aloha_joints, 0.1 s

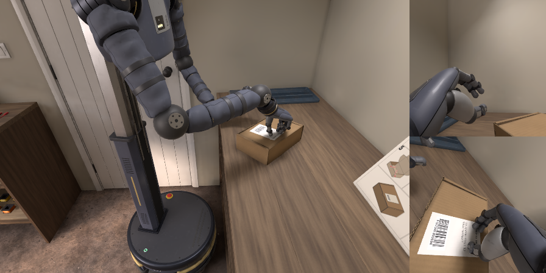R joints 27 14 -49 84 27 -52 8, 531 9 950, 1 7 -100, 79 62 5, 27, tips 16 27 124, 24 69 125, 7 69 125, -10 40 66, -21 39 60. L joints -2 25 -52 85 81 76 -31, 470 188 999, 95 1 -32, -28 -47 -84, 19, tips 15 -30 124, 24 -64 125, 7 -64 125, -10 -40 66, -22 -39 60. Torso joints 927. Base. Camera 442 -782 1439, -20 81 -55, 98 21 -5
[-0.035, 0.435, -0.913, 1.477, 1.410, 1.319, -0.535, 0.20, 0.015, -0.030, 0.124, 0.024, -0.064, 0.125, 0.007, -0.064, 0.125, -0.010, -0.040, 0.066, -0.022, -0.039, 0.060, 0.472, 0.249, -0.854, 1.460, 0.472, -0.914, 0.136, 0.28, 0.016, 0.027, 0.124, 0.024, 0.069, 0.125, 0.007, 0.069, 0.125, -0.010, 0.040, 0.066, -0.021, 0.039, 0.060, 0.927, 0.000, 0.000, 0.000]

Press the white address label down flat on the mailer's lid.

[-0.033, 0.509, -0.867, 1.502, 1.443, 1.277, -0.497, 0.21, 0.015, -0.030, 0.124, 0.024, -0.064, 0.126, 0.007, -0.064, 0.125, -0.010, -0.040, 0.066, -0.021, -0.039, 0.059, 0.468, 0.252, -0.855, 1.454, 0.475, -0.906, 0.132, 0.32, 0.013, 0.023, 0.125, 0.024, 0.069, 0.125, 0.007, 0.069, 0.125, -0.011, 0.040, 0.066, -0.021, 0.039, 0.059, 0.926, 0.000, 0.000, 0.000]
